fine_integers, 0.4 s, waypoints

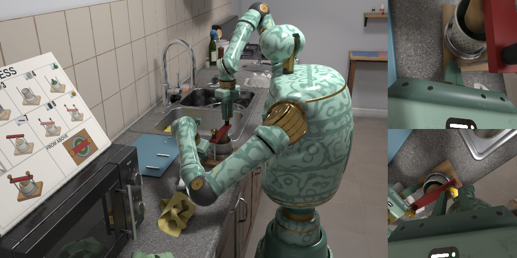R 305 -114 167, 0 1 -100, -47 -88 -1, 27. L 376 23 35, -22 -53 -82, -92 39 -1, 0. Base. Camera 59 1314 726, 24 -89 -39, -97 -25 -4
30474,-11366,16713,-30382,7629,54,2740,37629,2288,3548,14269,-21733,4673,0,0,0,0

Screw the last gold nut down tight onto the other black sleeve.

30543,-11230,16673,-26787,16232,134,2306,37574,2282,2914,14314,-21762,4559,0,54,1,1
